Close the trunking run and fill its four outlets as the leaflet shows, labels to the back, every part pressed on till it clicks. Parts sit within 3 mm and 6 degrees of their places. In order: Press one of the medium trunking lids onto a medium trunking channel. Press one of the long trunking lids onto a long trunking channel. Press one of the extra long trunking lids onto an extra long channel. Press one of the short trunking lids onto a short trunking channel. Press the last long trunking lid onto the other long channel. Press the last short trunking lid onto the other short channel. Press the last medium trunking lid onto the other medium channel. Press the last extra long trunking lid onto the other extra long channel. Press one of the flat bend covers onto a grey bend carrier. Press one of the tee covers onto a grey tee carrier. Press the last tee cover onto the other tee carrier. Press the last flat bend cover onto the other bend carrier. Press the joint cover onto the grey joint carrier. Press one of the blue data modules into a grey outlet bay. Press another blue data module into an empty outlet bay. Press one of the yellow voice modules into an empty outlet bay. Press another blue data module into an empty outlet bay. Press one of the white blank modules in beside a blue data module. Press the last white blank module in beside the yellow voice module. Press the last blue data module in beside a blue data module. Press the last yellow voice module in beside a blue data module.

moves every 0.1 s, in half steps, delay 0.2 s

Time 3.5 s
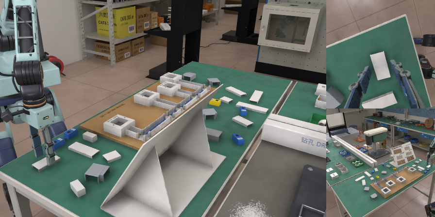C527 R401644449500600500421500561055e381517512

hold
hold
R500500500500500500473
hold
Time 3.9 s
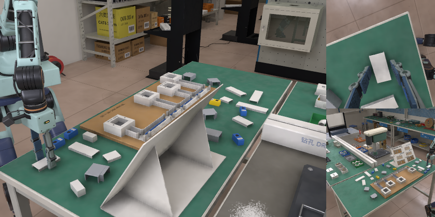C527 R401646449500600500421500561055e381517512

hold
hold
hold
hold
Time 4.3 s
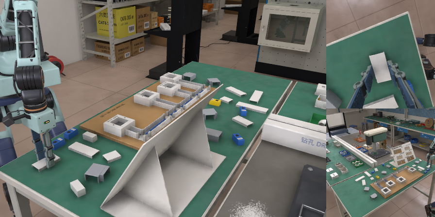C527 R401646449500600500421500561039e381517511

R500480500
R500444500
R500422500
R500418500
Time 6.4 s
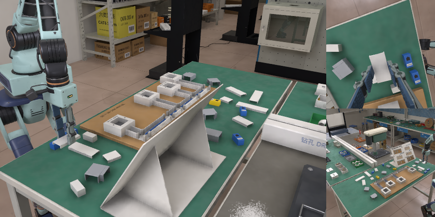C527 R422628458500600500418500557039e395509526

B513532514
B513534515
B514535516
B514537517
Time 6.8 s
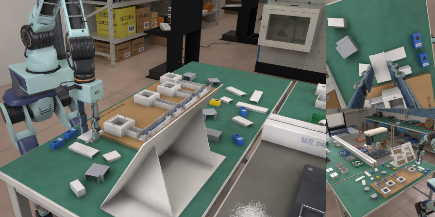C527 R441628466500600500415500553039e410509533

B515538517
B515538517
B515539518
B515539518
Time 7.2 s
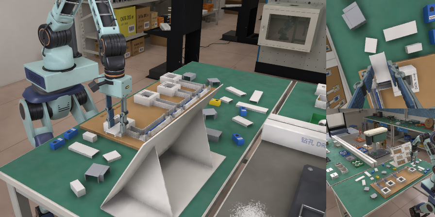C527 R463628478500600500413500549039e429509542

B516541518
B515540518
B515540518
B515538518
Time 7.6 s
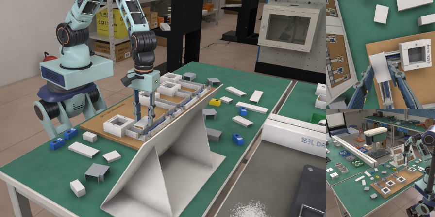C527 R486628491500600500410500544039e448509554

B515537517
B514537517
B514536516
B514535516
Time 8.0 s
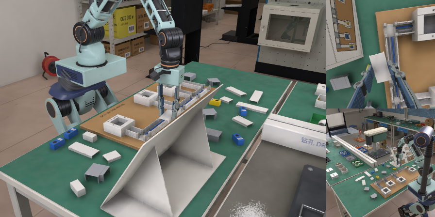C527 R506628505500600500408500539039e466509565

B513532514
B511530514
B511528513
B510526512
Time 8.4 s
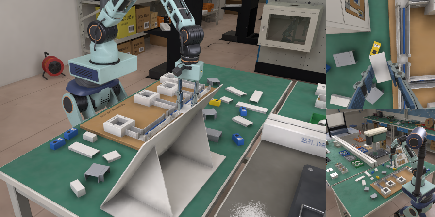C527 R524628517500600500406500535039e480509576

B510524511
B509522510
B508519508
B506516507
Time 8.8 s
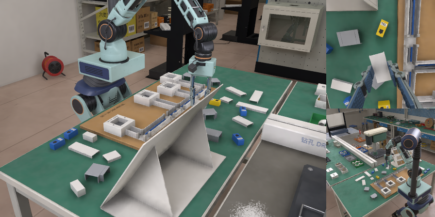C527 R537628527500600500405500532039e491509584

B505513506
B504510505
B503507503
B501504502
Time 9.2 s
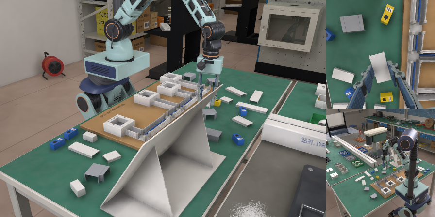C527 R544628533500600500405500530039e497509589

hold
hold
hold
hold
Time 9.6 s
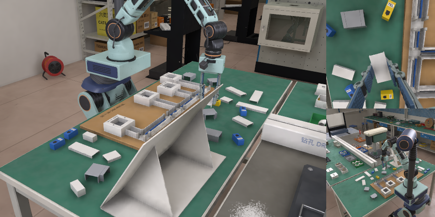C527 R544628534500600500404500530039e498509590

R486500529500484500500
R474500559500464500500
R465498580500446500500
R462498586500434500500
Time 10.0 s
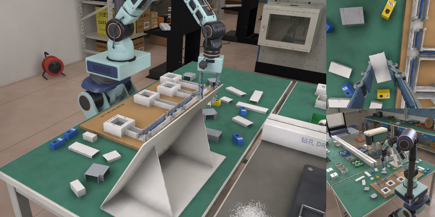C527 R542628540500600499401500517039e494505593

R461500585501428502500
R463500581501428502500
R464500578503428501500
R462500582503428501500
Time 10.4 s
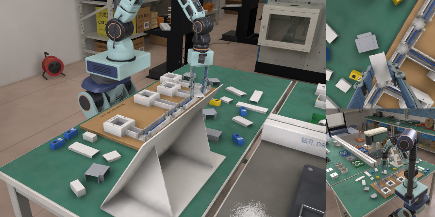C527 R534628558500600499406500466039e484497599

R460500587501428502500
R461502589501434502500
R467510572501452502500
R477518548501472502500
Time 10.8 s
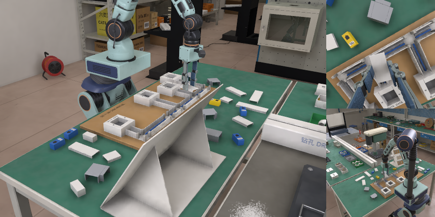C527 R525628577500600499437500422039e474492605

R489514525503488501500
hold
hold
hold
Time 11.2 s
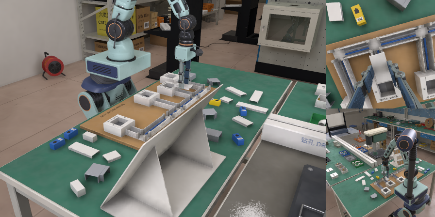C527 R522631584500600500448500415039e473491606

R504506502
R506514503499500498500
R505522501
R501526502
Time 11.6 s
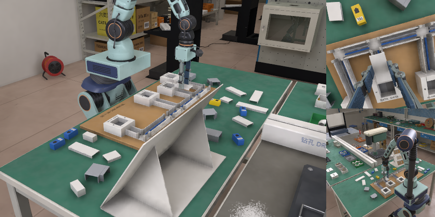C527 R523632584500600500447500415039e475492606

R498526501
R498526501
R498528501
R498524501
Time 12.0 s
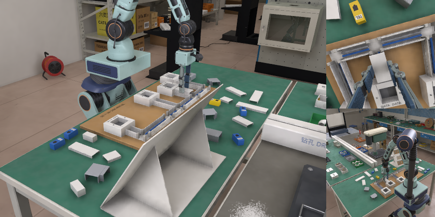C527 R523638584501600500447500415039e479494604

R500520500
R500518500
R500506500
R500496500
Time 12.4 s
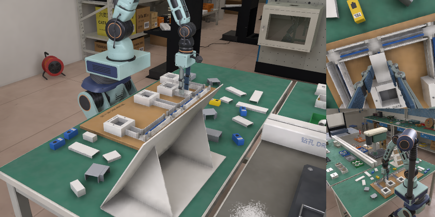C527 R523639585501600499447500415039e481494604

R500494500
R500492500
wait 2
R500492500500500500516
hold
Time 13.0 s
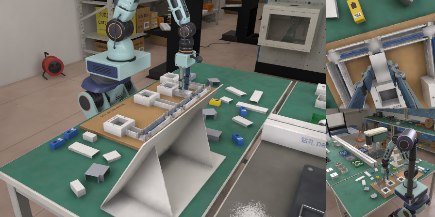C527 R523639585501600499447500415039e480494604

hold
hold
hold
hold
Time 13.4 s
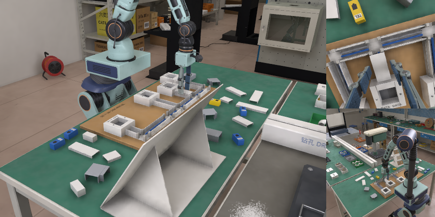C527 R523638584501600499447500415055e479494605

R504486502500502500500
R514460504500504500500
R542452513500512500500
R581466525500524500500
R608484532501532502500
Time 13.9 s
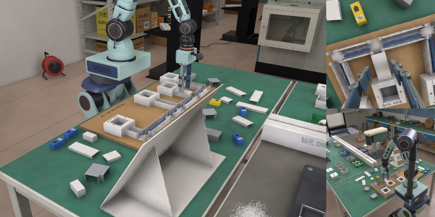C527 R525632585501600499445500416055e476492607

R618494536501538502500
R616500537500538500500
R619502538500536500500
R618502536500526500500
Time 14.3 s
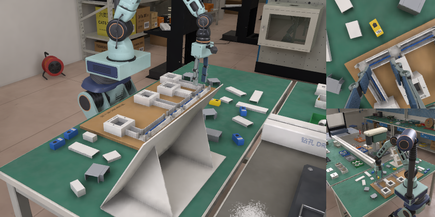C527 R548629592499600500426499433055e490499611

R619502535501514497500
R615504536
R613508537
R596518530
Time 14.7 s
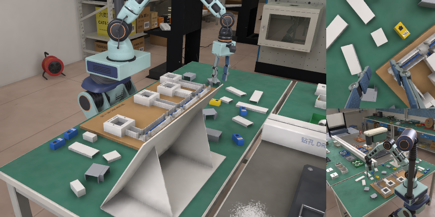C527 R574629600499600500416499445055e506510614

R564536519
R530534508
R511518503
hold
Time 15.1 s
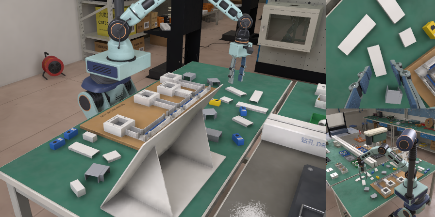C527 R591634606499600500416499445055e516522616

hold
hold
hold
R499526498
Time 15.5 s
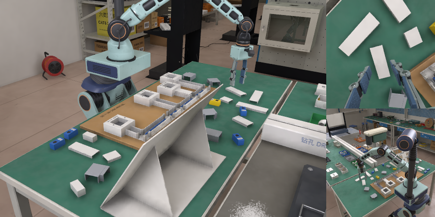C527 R592636606500600500416500445055e516522616

R499550498500502500500
R500552500
R500536500
R498518501
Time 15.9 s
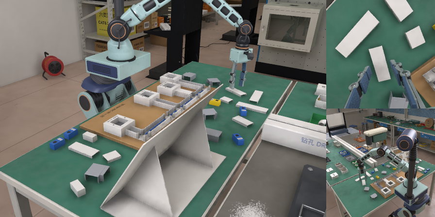C527 R592642606499600500416500446055e519526616

hold
hold
hold
R500500500500500500473
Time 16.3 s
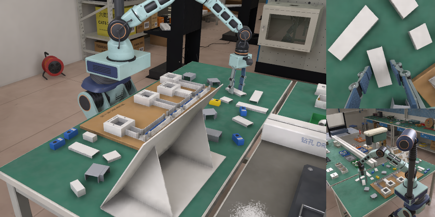C527 R591646606500600500416500446055e519527616

hold
hold
hold
hold
